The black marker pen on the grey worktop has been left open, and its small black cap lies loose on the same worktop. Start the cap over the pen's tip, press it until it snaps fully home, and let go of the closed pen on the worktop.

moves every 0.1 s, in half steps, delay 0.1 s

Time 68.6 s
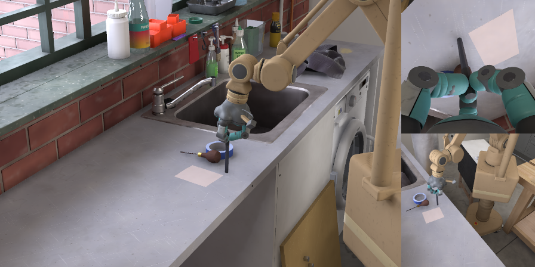C524 R517702694480598502402480506005t500489606i512507610m488507610e600584664

R497508500
R497502500
R500494500
R500486500
R500484500
R500488500
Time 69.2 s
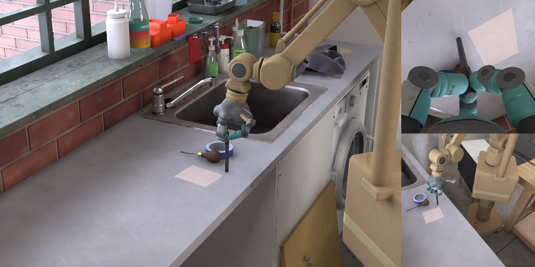C524 R517701694481598501402481506005t500489607i512507610m488507610e601583664

hold
hold
hold
hold
hold
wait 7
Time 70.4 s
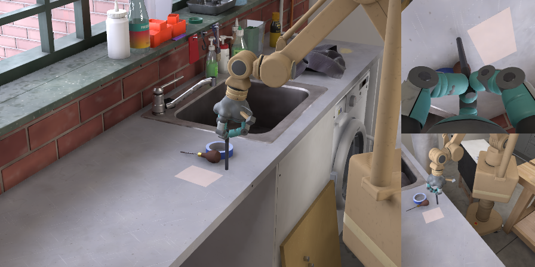C524 R516699694481598501402481506005t500489607i512507610m488507610e601583664

hold
hold
hold
hold
hold
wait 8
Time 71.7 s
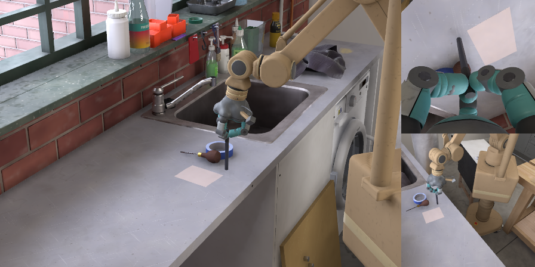C524 R516699694481598501402481506005t500489607i511507610m488507610e601583664

hold
hold
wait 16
R517496498500506500500
R535492494500516500500
R556492493500526500500
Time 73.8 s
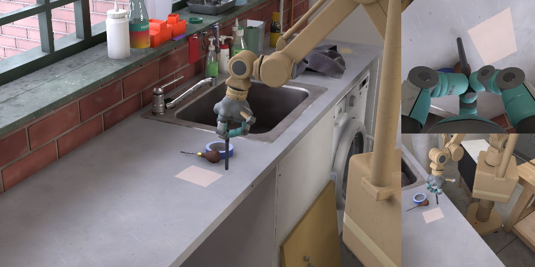C524 R517699694481598502402481507005t500489607i511507610m488507610e602582663

R566496493498532499500
R566502493498532499500
R558508494500526500500
R536514495500516500500
R517520498500508500500
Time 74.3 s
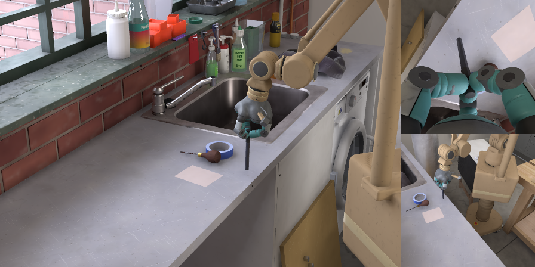C524 R533699692481598506407481532005t500489607i511507610m488507610e610577661

R503516500
R500506500
hold
hold
Ri487492486m514491485
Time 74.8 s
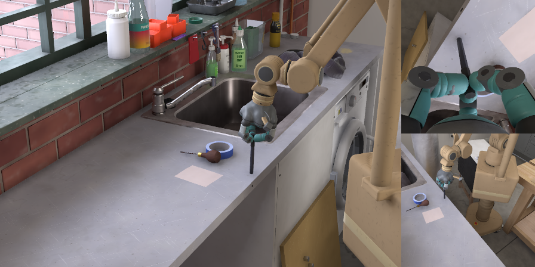C524 R535702692482598507408480535005t500489607i511507610m487507610e609577661

Rt500506494i491494491m510493490
R500512500498500493500t500504496i494496494m507495493
R497522500495500486500t500503497i496497496m505496495
R497530500493500482500t500501500i496498497m505497496
R494538501493500482500t500500501i497498498m504498498
R493540502493500482500t500499503i498499500m503498499
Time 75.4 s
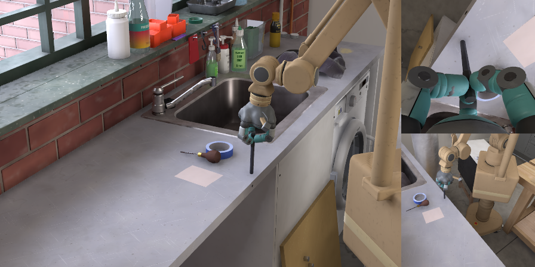C524 R535704692489599504407488536006t500489605i512507609m487508610e606579663

R489538504492500481500
R481528508490500474500i499499500m502499500
R471518511487500467500
R466512511487498465500i500499500m501499500
R465512513486498466500
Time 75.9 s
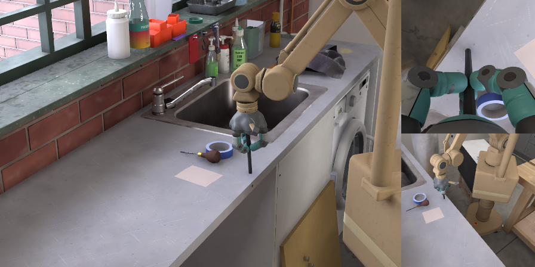C524 R532710694510599496407510536007t500487608i512507610m487508611e595588667

R461518515490500477500
R461524515
R469528511
R477530507
R484530508502500504500
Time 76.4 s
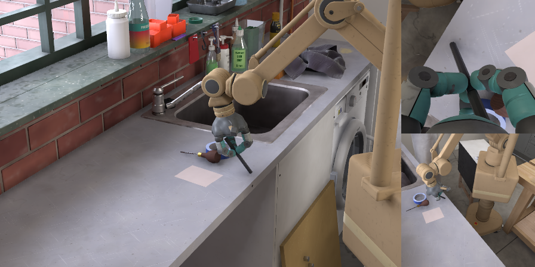C524 R522715697526596490410528534008t500488608i513507611m486508612e584601671

R491532505502500507500
R497530500503500510500
R500528500504500511500
R501526498504500511500
R503524500504500508500
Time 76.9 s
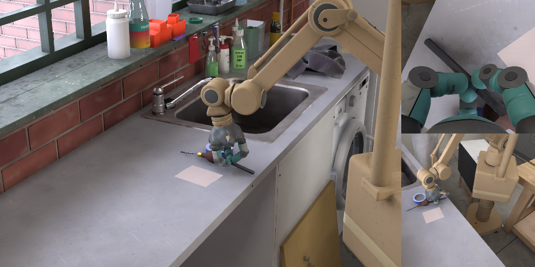C524 R520723698520598492409522535008t500488607i514508612m486508612e581605672

R503514500
R501504498500500503500t500499501
hold
hold
R500502500
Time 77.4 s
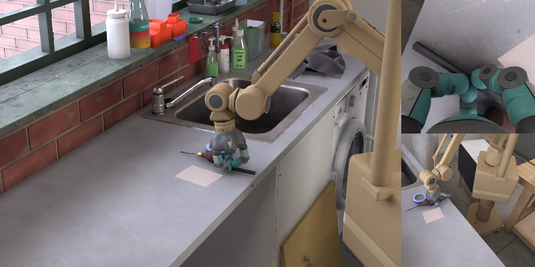C524 R520727698516598493408517535008t500489607i514508612m486508612e581606673

Rt500494502i501501498m499501498
Rt500489502i508504498m492505499
R502496501t500483503i512507497m488507498
R502482501t500486502m489506498
R503464500502500501500t500489501
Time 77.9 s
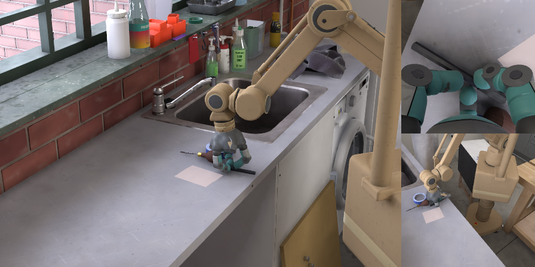C524 R520727698516598493408517535021t500480608i518511610m481511611e581606673

R512442494506500512500t500495500
R524428488510500526500m498501500
R537428485517500541500
R543436483520500549500
R543442483522500553500
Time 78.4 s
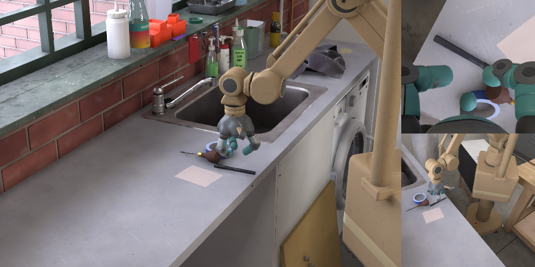C524 R524712696499600501407499536039t500470609i526515609m474515609e593590667

R542444482521500552500
R538450484518500545500
R533458487516500538500
R526468490512500530500
R519476492508500522500
